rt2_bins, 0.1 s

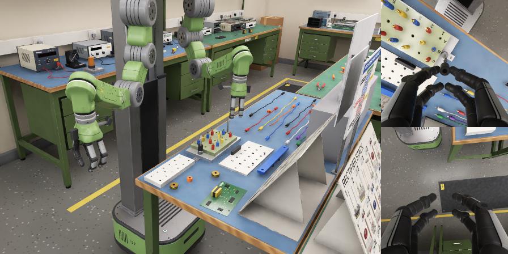R 222 -580 921, 0 0 -100, 100 -6 0, 29, tips 19 -23 147, 18 22 147, -18 23 147, -18 -23 147. L 388 77 923, 0 0 -100, -50 87 0, 15, tips 19 16 147, 18 -16 147, -18 -9 145, -18 8 145. Base. Camera 978 -1106 1472, -52 74 -43, 81 59 3

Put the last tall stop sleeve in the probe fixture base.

0 128 128 128 128 128 128 196 128 128 128 128 128 128 128 128 128 128 128 128 127 127 128 128 128 129 255 128 129 128 128 126 128 128 127 128 128 130 129 128 128 128
